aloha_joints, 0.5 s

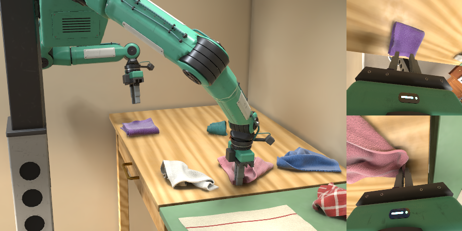R joints 54 41 -102 79 70 -49 47, 525 -278 156, -1 7 -100, 0 -100 -7, 5. L joints -25 30 10 115 50 -90 15, 319 370 263, 2 -31 -95, 18 -93 31, 29. Torso joints 885. Base. Camera -76 -1675 846, 25 92 -30, 96 -26 0
[-0.431, 0.527, 0.175, 2.013, 0.867, -1.562, 0.267, 0.26, 0.949, 0.714, -1.778, 1.371, 1.216, -0.855, 0.815, 0.04, 0.885, 0.000, 0.000, 0.000]

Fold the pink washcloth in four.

[-0.385, 0.491, 0.224, 1.984, 0.950, -1.650, 0.371, 0.34, 1.003, 0.753, -1.764, 1.469, 1.223, -0.931, 0.851, 0.04, 0.883, 0.000, 0.000, 0.000]
